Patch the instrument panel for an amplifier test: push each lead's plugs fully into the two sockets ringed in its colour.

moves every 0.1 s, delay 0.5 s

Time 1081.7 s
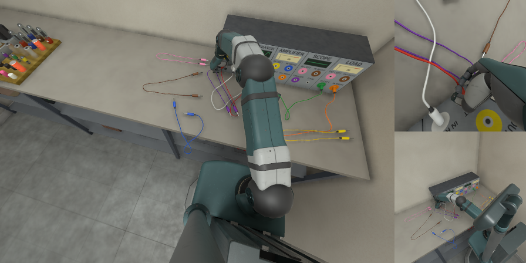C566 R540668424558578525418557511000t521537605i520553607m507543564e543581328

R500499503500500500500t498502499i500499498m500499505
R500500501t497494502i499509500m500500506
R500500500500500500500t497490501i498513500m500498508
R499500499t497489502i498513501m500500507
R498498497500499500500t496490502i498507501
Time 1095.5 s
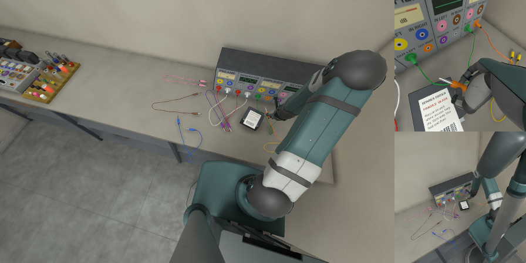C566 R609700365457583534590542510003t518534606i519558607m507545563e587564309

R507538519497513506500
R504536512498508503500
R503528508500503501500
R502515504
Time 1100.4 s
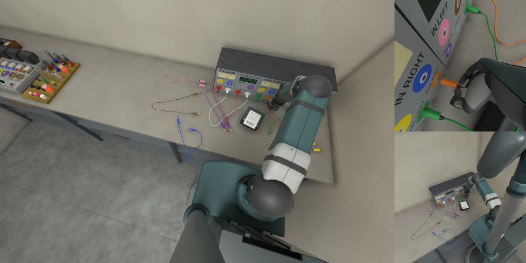C566 R621718395462574556573561469006t518532606i518562608m506543573e591595322

Rt500500499i500497498
Rt501506496i501492495m500500497
Rt501511494i502488493
Rt502512494i503488493m500500497
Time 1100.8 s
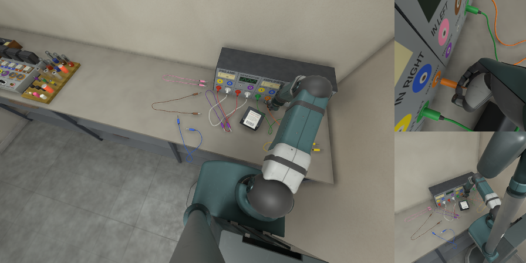C566 R621718395462574555573561469000t518536606i519556608m506543574e591595322

Rm500500497
R501500503i501490494m500500497
R502500506t501510495i502491495m500500497
R503500508t502511494i502490494m500500497
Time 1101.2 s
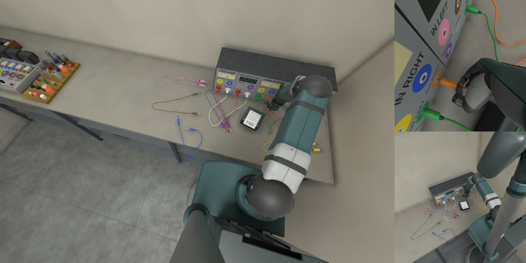C566 R621718395462574555573561469000t518536605i519553607m506544573e591595322

R503499511t502512494i501488493m500500497
R503499512t503513493i503488493m500500497
R504498515m500500497
R504499517i502488493
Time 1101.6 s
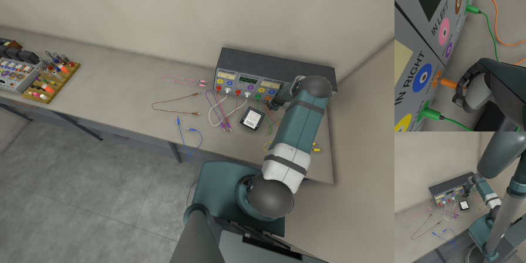C566 R621718396462574555573561469000t517537606i520553608m506544569e591595323

R503499513
R503499512m500501499
hold
hold
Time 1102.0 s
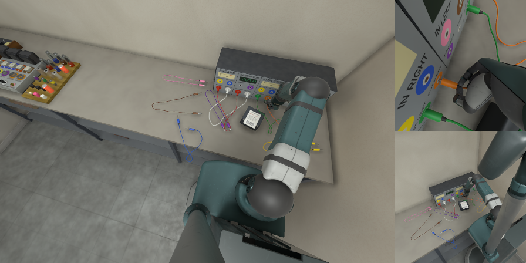C566 R622718398462574556573561469000t516537606i519553607m506544565e592597324

R502499508t503512494
R501499504t502507496i501494496m500500502
R501499502t502498500i500505500m500497504
R500499500t501491502i498512501m500499509
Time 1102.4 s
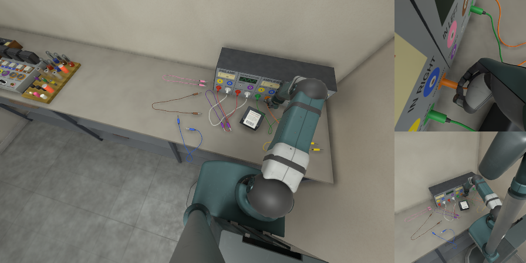C566 R623718400462574555573561469000t516537606i519553607m506544563e592599325

R500499498500500500500t501490502i498513501m500500508
R500498497t501489503i498510501m500501506
R503494492500501500500t501496500i500504500
R505489489500502500500t500500499m500500502
R504491492
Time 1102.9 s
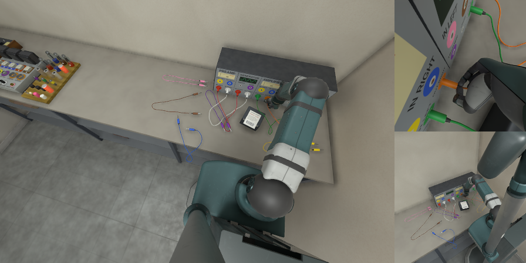C566 R622718399462574556573561469000t516537605i519554607m506544565e591597323

hold
hold
hold
R500494495t499494500i499506500
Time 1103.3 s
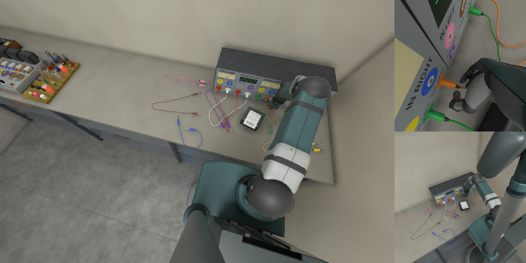C566 R623717397462574556573561469014t517526608i517567608m506543573e592595322

R501488489500501500500t499492501i498507500
R499482485i499506500
R497479483t500496500
R495474479500497498500
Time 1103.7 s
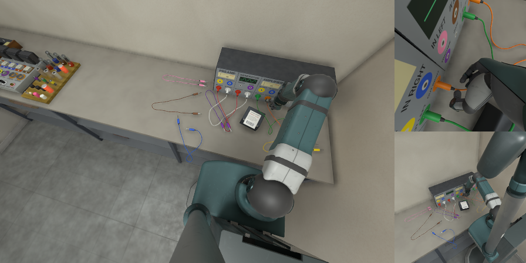C566 R624715395463574556573561468012t517528606i518566608m506543574e592593321

R493469476501493496500
R489465473502489494500
R485465471502485493500
R479470473501483492500
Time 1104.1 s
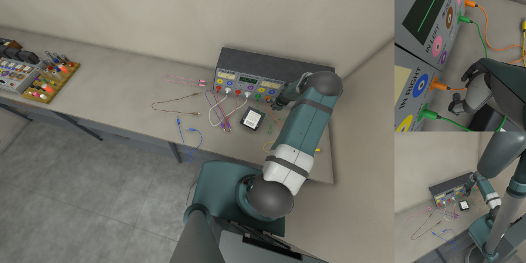C566 R624711391464574557572561467022t516521607i516573608m506543574e592587320

R473478477501483492500
R468487482501483493500
R466493486501483493500
R465499490501483493500
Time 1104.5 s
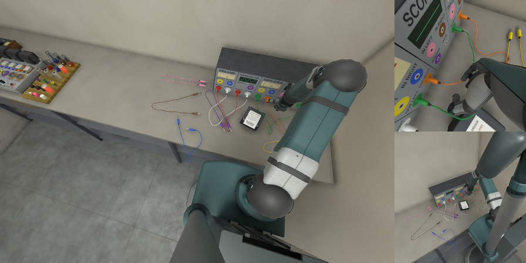C566 R620696379462575554580556478024t517520607i517573608m506543574e589567310

R465502493501483494500
R464503494501483494500
R465504494501483493500
R465504494501483493500
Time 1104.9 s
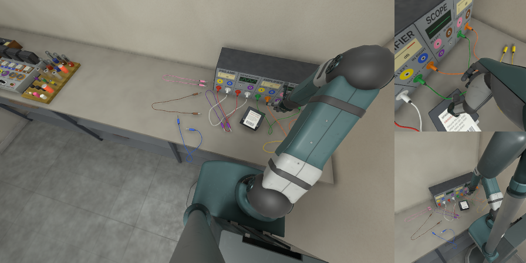C566 R610688371459578547588548497024t517520607i517573608m506543574e584558306

R466504495501483493500
R466504495502483493500
R466504494502483493500
R466504494502483493500
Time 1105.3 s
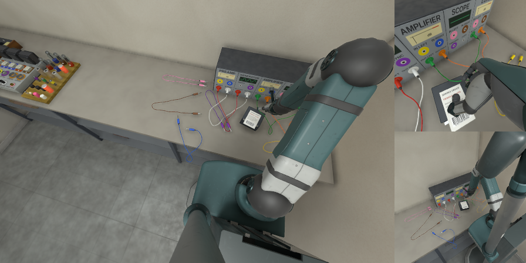C566 R596688366457582538590539520024t517520607i517573608m506543574e578555305

R466504494502483493500
R466504494502483493500
R467504494502483493500
R468505495502483493500
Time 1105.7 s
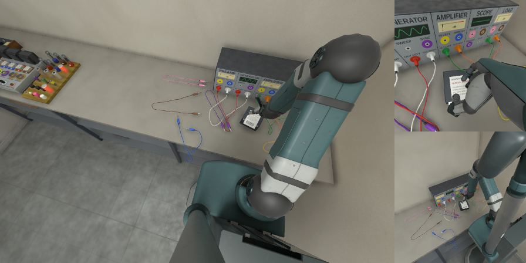C566 R582690363457586529586528543024t517520607i517573608m506543574e572555307

R468506495502483493500
R468510495503483493500
R470515494503484493500
R476524495503485493500
